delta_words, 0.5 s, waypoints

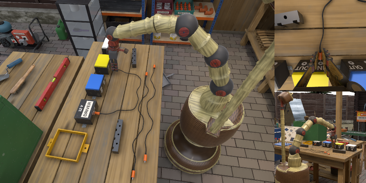R -177 848 859, -8 100 1, -11 0 -99, 14. Base. Camera 1776, -2 80 60, 100 2 0

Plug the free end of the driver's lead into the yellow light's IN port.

R left 20 up 2 away 2 cw 1 close 14 B500500500
